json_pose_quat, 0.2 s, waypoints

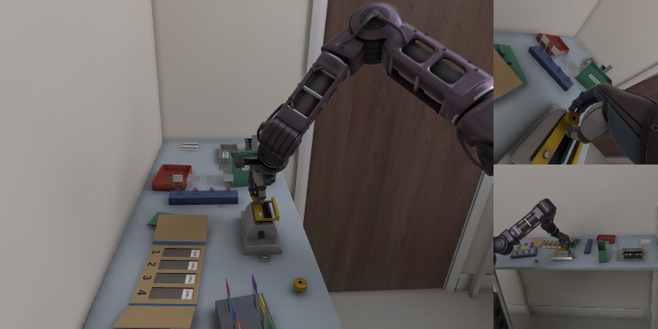R 428 -412 88, 0 0 -100, 13 -99 0, 20, tips 8 22 104, 21 55 105, 5 54 105, -8 34 50, -18 33 45. Base. Camera 518 272 476, -8 -91 -41, -100 8 3
{"arm": {"position": [0.428, -0.412, 0.088], "rotation": [0.001, 0.998, 0.067, 0.000], "gripper": 0.020, "thumb": [0.008, 0.022, 0.104], "index": [0.021, 0.055, 0.105], "middle": [0.005, 0.054, 0.105], "ring": [-0.008, 0.034, 0.050], "little": [-0.018, 0.033, 0.045]}, "base": [0.000, 0.000, 0.000]}

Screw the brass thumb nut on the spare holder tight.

{"arm": {"position": [0.430, -0.413, 0.088], "rotation": [-0.001, 0.880, 0.474, 0.000], "gripper": 0.032, "thumb": [0.014, 0.016, 0.104], "index": [0.021, 0.061, 0.105], "middle": [0.005, 0.062, 0.105], "ring": [-0.008, 0.034, 0.054], "little": [-0.018, 0.033, 0.046]}, "base": [0.000, 0.000, -0.001]}
